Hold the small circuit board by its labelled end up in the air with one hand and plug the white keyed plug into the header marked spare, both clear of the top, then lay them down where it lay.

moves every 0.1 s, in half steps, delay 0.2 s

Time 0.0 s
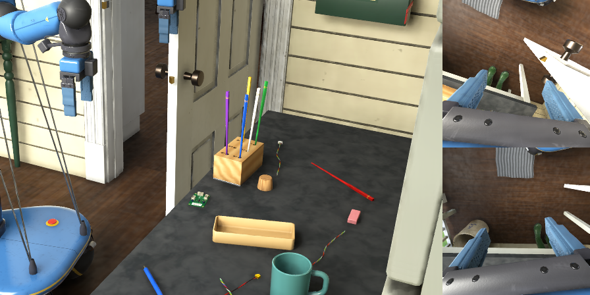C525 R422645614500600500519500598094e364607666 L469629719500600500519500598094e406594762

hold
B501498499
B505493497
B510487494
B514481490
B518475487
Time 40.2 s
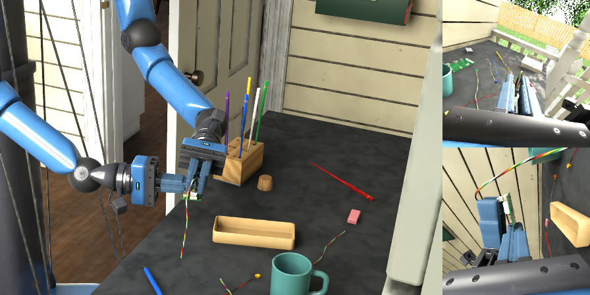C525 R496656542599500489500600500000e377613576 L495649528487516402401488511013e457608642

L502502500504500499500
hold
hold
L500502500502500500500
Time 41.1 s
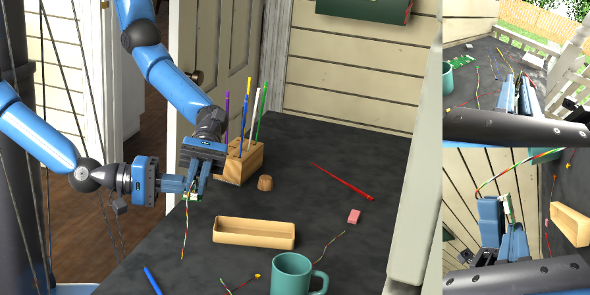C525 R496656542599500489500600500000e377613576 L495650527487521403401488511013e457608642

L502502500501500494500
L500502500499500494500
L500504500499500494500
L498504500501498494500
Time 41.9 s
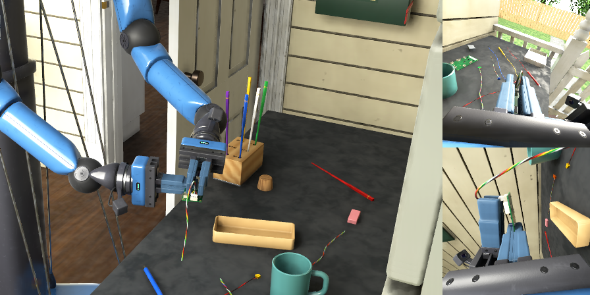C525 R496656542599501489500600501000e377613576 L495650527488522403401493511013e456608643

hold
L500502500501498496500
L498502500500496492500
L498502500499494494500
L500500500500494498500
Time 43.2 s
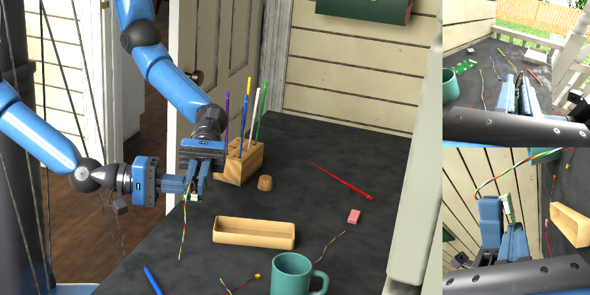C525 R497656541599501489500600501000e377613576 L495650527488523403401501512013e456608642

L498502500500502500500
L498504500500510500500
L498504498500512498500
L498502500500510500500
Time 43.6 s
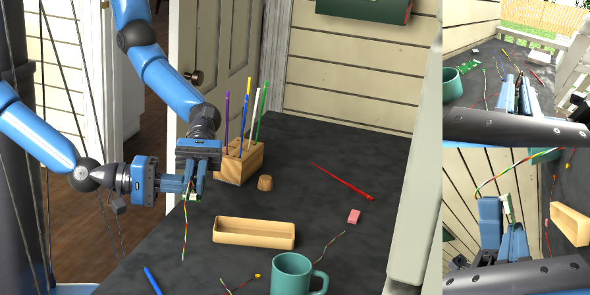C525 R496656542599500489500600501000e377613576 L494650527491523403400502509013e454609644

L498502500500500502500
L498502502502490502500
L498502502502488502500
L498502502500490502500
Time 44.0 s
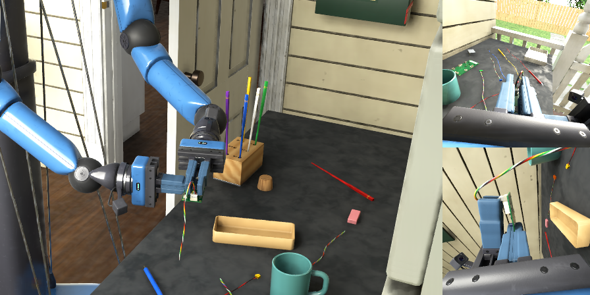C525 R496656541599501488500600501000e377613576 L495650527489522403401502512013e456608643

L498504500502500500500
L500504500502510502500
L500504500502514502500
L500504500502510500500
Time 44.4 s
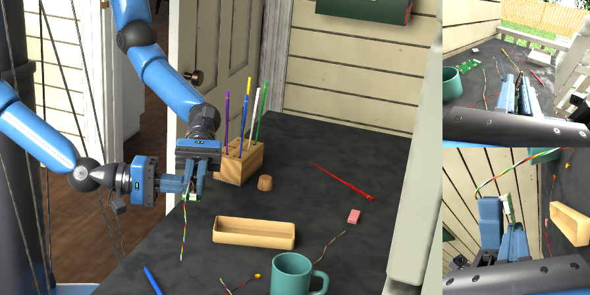C525 R496656542599500489500600501000e377613576 L494650527492523403400501509013e454609644

L498504500500500500500
L498504502500494500500
hold
L498504500502498498500
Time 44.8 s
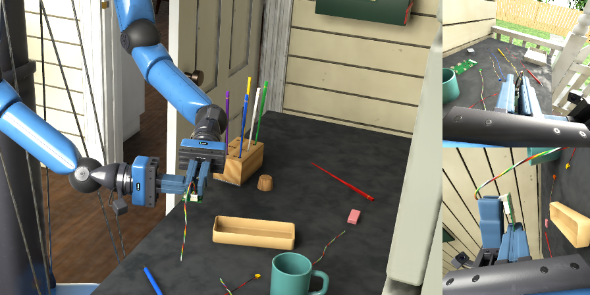C525 R497657541599501488499600501000e377613576 L495650527488522403401500512013e456608642

L500504500
hold
hold
hold
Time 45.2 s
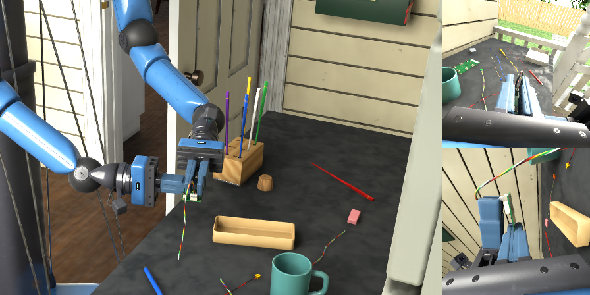C525 R496656542599501489499600501000e377613576 L495650527490523403401501511013e455608643

hold
hold
L498506500504500501500
L498510498508500500500
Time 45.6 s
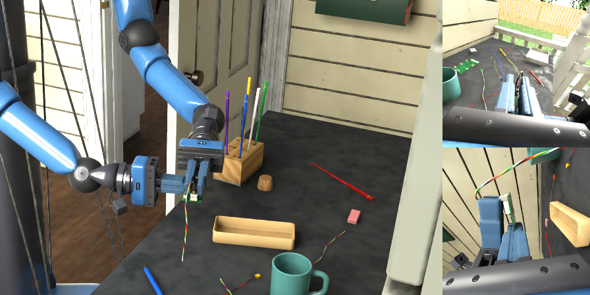C525 R496656542599501489500600501000e377613576 L495650527490523403401501511013e455608643

L498512498509500498500
L498512500
L498512500504498499500
L498512500
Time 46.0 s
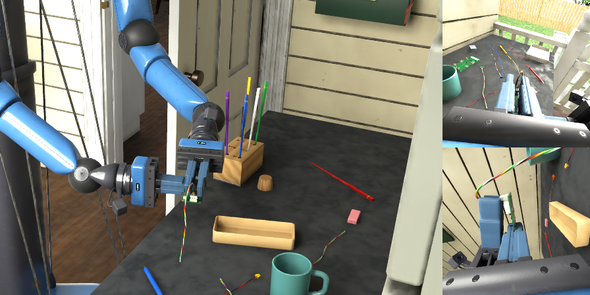C525 R496657542599501489499600502001e377613576 L495651527490526404401501511013e455608643

L498510500503496495500
L498508502503494495500
L500510500504500501500
L500512500505508507500
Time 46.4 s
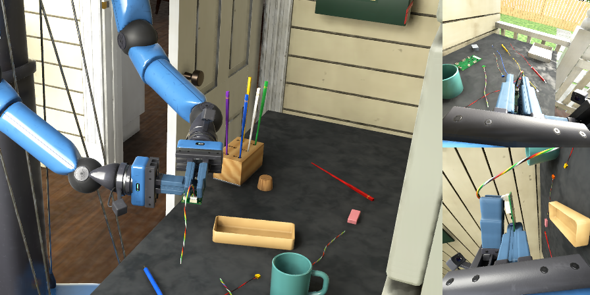C525 R496657542599501489499600502001e377613576 L495652527493527404400503508013e455609643

L500512500504510509500
L500510500505508507500
L498512500504498499500
L498512500502490490500
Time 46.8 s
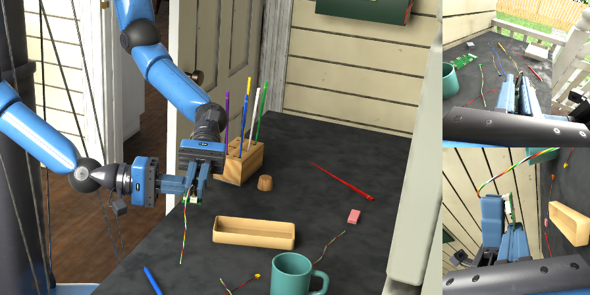C525 R496657542599501489499600502001e377613576 L495652527486528405401498514013e456608642

L496508501502490490500
L496508501502492492500
L498508500502500500500
L500510500503508507500
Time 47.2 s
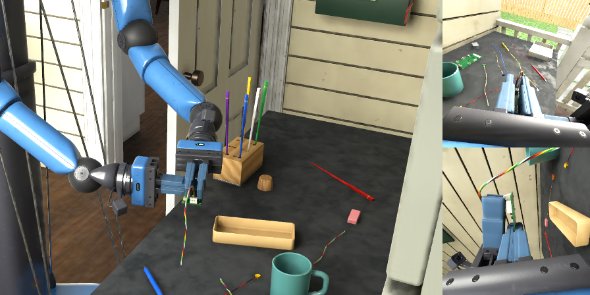C525 R496657542599501489499600502001e377613576 L495652527493529405400502508013e455609643

L502510498504510509500
L502508500503508507500
L498508500502500500500
L496506501501494494500
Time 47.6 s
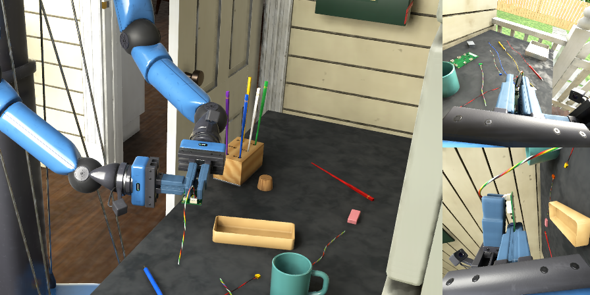C525 R497657542599501489499600502001e377613576 L495652527487529405401498513013e456608642

L495502503499496494500
L498498502496498499500
L500496502496500501500
L500496500496500501500
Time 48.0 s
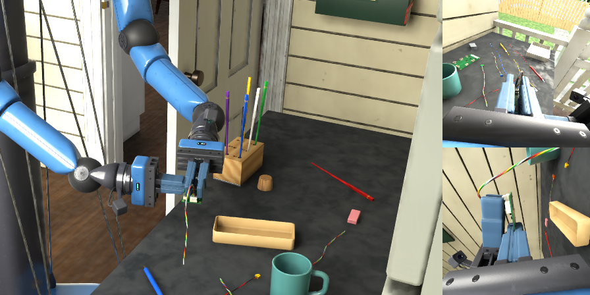C525 R496656542599501489499600502001e377613576 L495652527490527404401500511013e455608643

L500498500
hold
hold
hold
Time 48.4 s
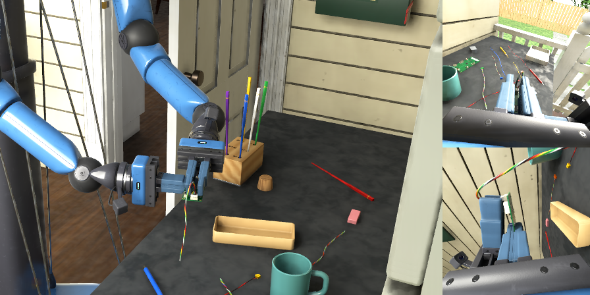C525 R497656542599500489500600501000e377613576 L495651527490524404401500510013e455608643

hold
hold
hold
hold
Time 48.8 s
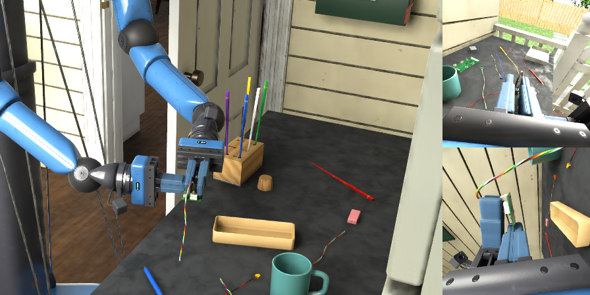C525 R496656542599500489500600501000e377613576 L495650527490524404401500510013e455608643

hold
hold
hold
L498504500
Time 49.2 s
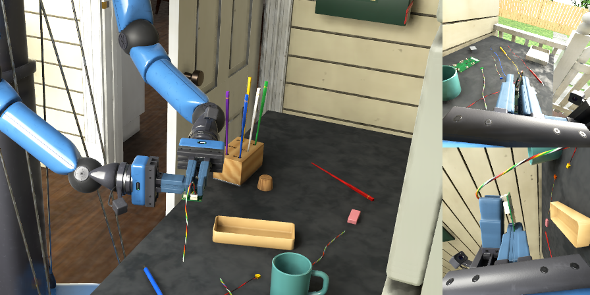C525 R496656542599500489500600500000e377613576 L495651527490524404401500510013e455608643

L498510500502500498500
L498512500504500499500
L500512500506500499500
L500514500
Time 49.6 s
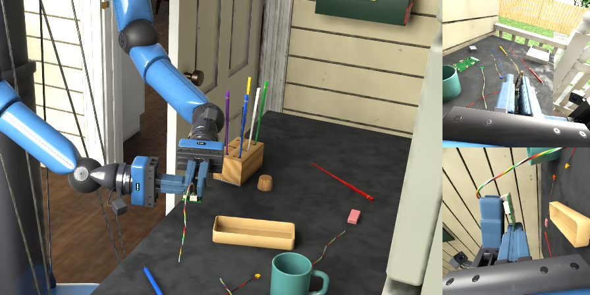C525 R496657542599501489499600501000e377613576 L495651527490525404401500511013e455608643

L498514500505498497500
L498512500505492495500
L498510500503492495500
L498510502502502498500
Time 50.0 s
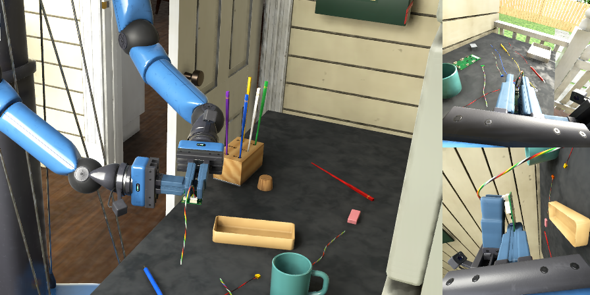C525 R496657542599501489499600502001e377613576 L495652527491527404400501509013e455608643

L500512500505510505500
L500514500506512510500
L502512500505508507500
L500510500502498498500
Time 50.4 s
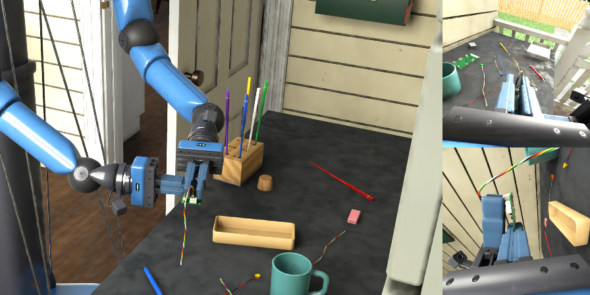C525 R496657542599501489499600502001e377613576 L495653527488528405401500512013e456608642

L498510502502490492500
L496508501502488490500
L496508501502490492500
L498510500502500498500
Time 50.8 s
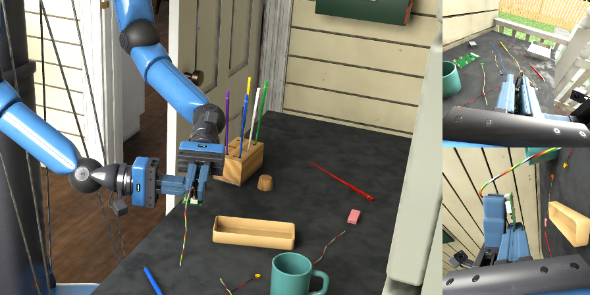C525 R497657542599502489499600502001e377613576 L495653527491529405400501510013e456608642

L500510500503510507500
L502510500504512509500
L500510500505510507500
L498510502502500500500
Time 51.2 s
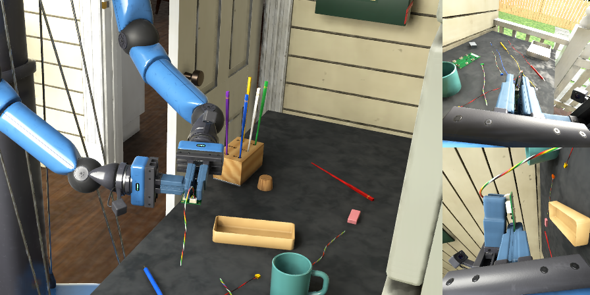C525 R496657542599501489499600502001e377613576 L495653527489528405401500512013e456608642

L496508501502490492500
L496508501502486490500
L496508501502490492500
L500508502502500500500
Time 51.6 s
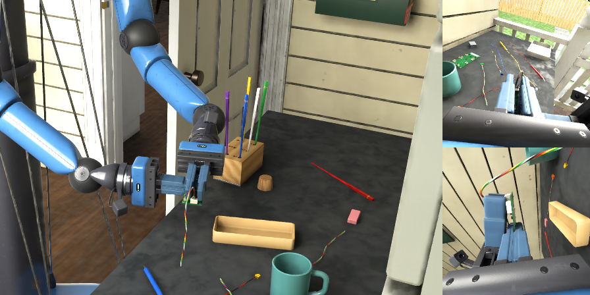C525 R496657542599501489499600502001e377613576 L495653527491529405400501510013e456608642

L502510500503510507500
L502510500504514509500
L500510500505510507500
L498508502502500500500
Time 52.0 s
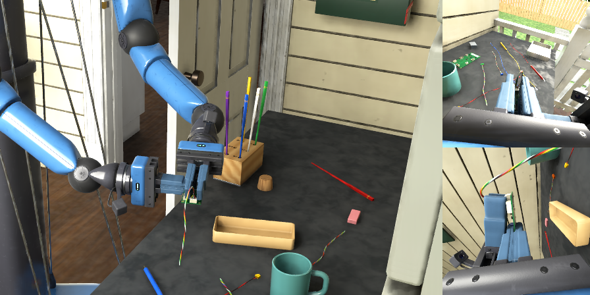C525 R496657542599501489499600502001e377613576 L495653527489528405401499512013e456608642

L496506501501492494500
L495500503499494496500
L497494503497498497500
L500494502494500499500
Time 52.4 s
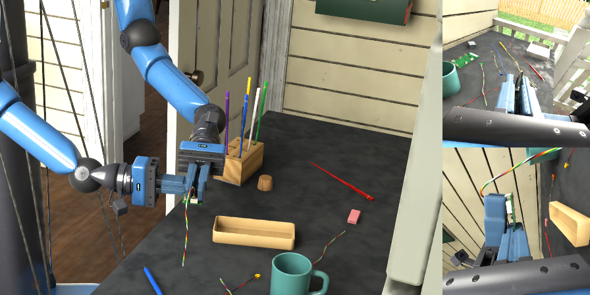C525 R496657542599501489499600502001e377613576 L495652527489528405401500511013e456608642

L500494500494500501500
hold
hold
L498498502
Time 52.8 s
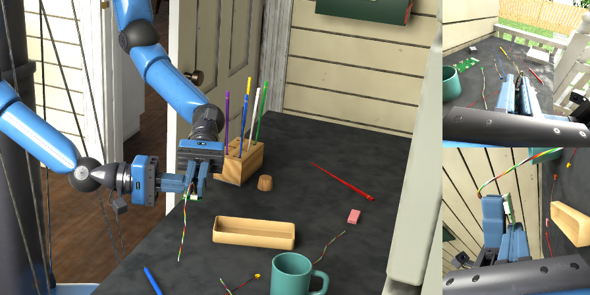C525 R497656542599500489500600501000e377613576 L495651527490524403401500511013e455608643

hold
hold
hold
hold
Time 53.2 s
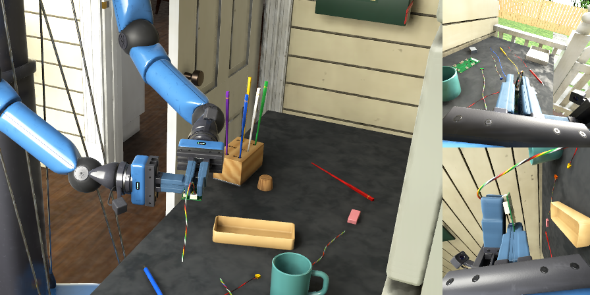C525 R496656542599500489500600500000e377613576 L495651527490524403401500511013e455608643

hold
hold
hold
hold
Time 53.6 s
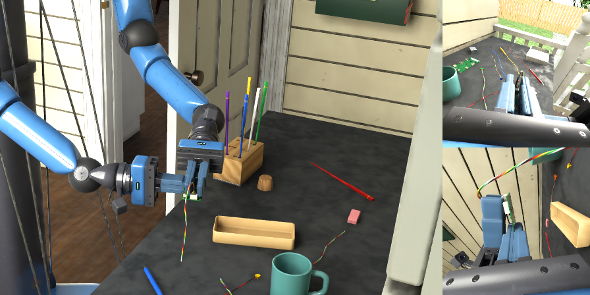C525 R496656542599500489500600500000e377613576 L495651527490524403401500511013e455608643

hold
hold
hold
hold
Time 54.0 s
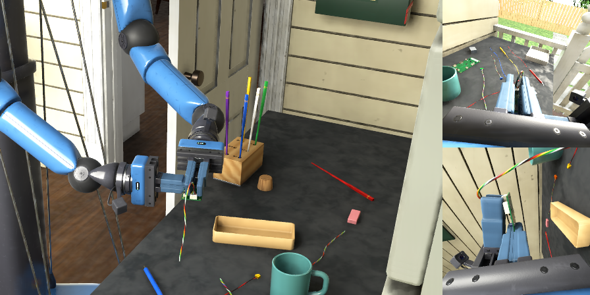C525 R496656542599500489500600500000e377613576 L495651527490524403401500511013e455608643

L500496500498500500500
L500494502
L500494502498500502500
hold
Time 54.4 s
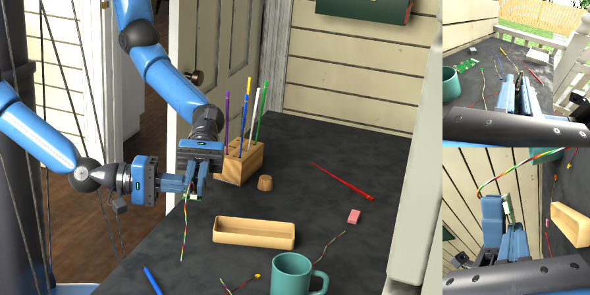C525 R496656542599500489500600500000e377613576 L495651527490523403401501511013e455608643

hold
L500498500
L500500500
L500502500502500498500
hold
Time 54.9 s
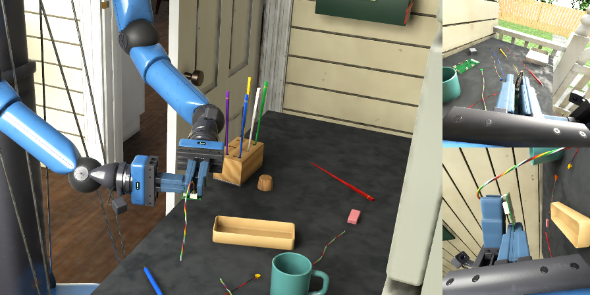C525 R496656542599500489500600499000e377613576 L495650527490522403401500511013e455608643

L500502502
hold
hold
hold
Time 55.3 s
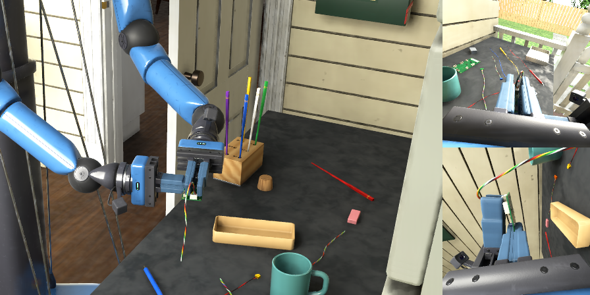C525 R496656542599500489500600500000e377613576 L495651527490523403401501511013e455608643

L500500500502500500510
L500500500502500500505
L500500500500500500500
hold
L500496500
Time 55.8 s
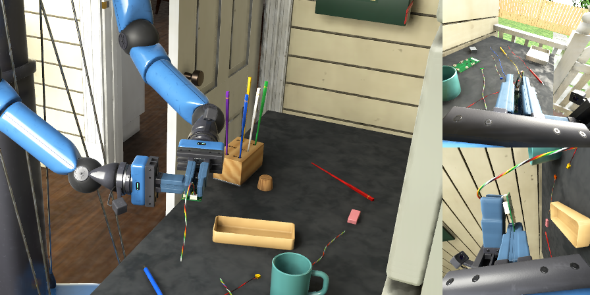C525 R496656542599500489500600500000e377613576 L495651527490524403401500511021e455608643

L500494500
L498494502494500501500
L498494502481502502500
L500496502479500503492
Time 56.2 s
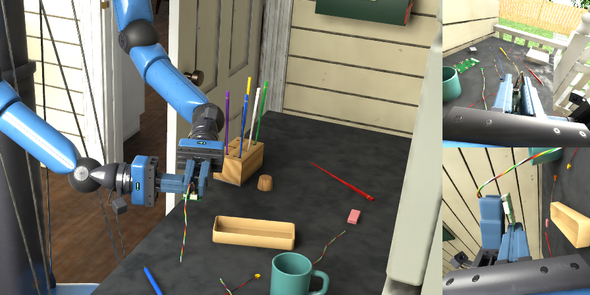C525 R496656542599500489500600500000e377613576 L495650527490523403401500510018e455608643

L502498500487498501500
L500500500
hold
hold
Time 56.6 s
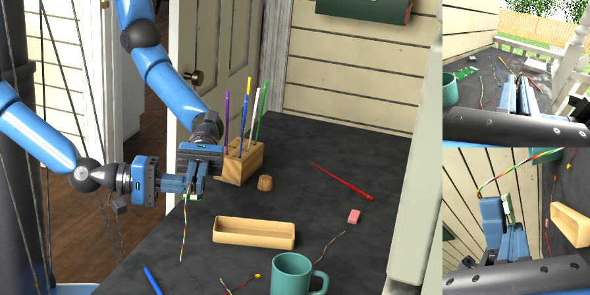C525 R496656542599500489500600500000e377613576 L495650527490512401401500510009e457608642

hold
L500502500
L500506500502500500500
L500508500504500499500
L500510500506500499500
L500510500506500499500
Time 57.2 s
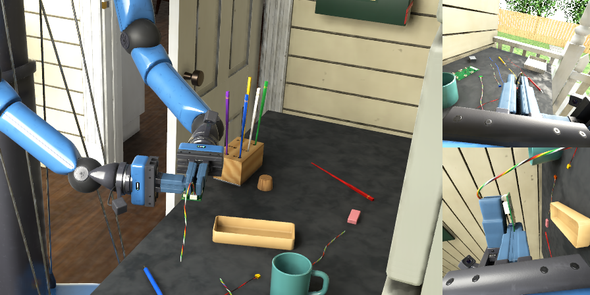C525 R496656542599500489500600500000e377613576 L495650527490512401401500510009e457608642

L500512500506500499500
L500514500506500499500
L500516500506500499500
L500514500506498499500
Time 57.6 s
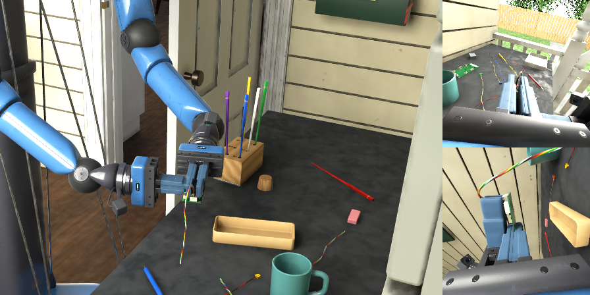C525 R496657542599501489499600501000e377613576 L495651527489516402401500511009e457608641

L500512502506494499500
L498510502504488499500
L498510502502486498500
L498510502502502500500
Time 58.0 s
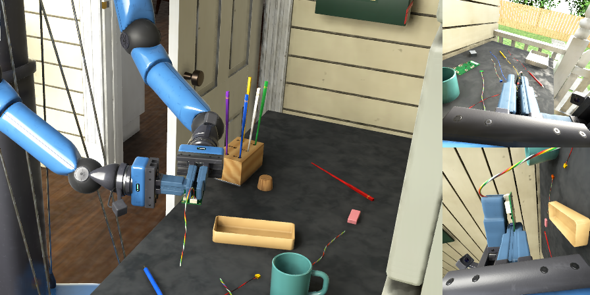C525 R496657542599501489499600502001e377613576 L495652527491518402400500509009e456608642

L500510502504518501500
L500512500504522501500
L500512500504516501500
L500510502502500500500
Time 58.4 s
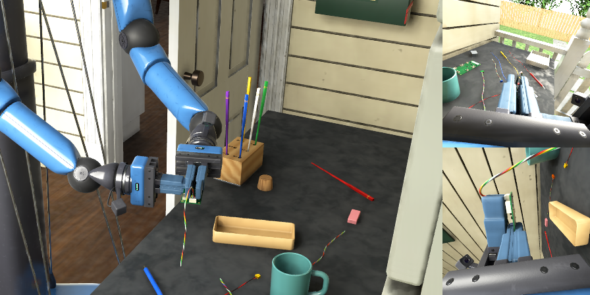C525 R496657542599501489499600502001e377613576 L495652527489518402401500511009e457608641

L497508503502486498500
L495502505500488498500
L497496505496494499500
L499494504492498500500
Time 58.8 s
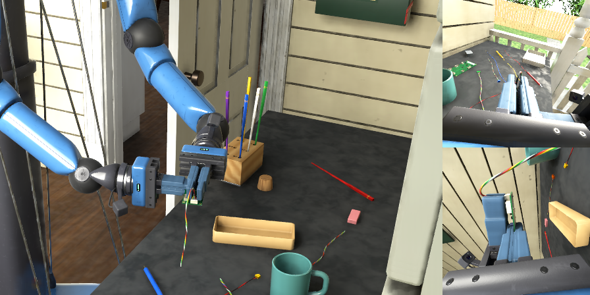C525 R497657542599501489499600502001e377613576 L495652526487518402401500513009e458607641

L502494502491500502500
hold
hold
hold
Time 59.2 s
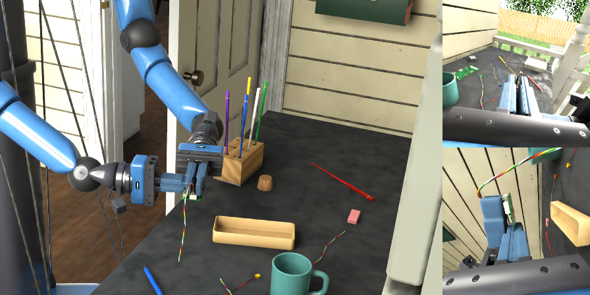C525 R496656542599500489500600501000e377613576 L495650527490512401401500510009e457608642

hold
hold
L500500502
hold
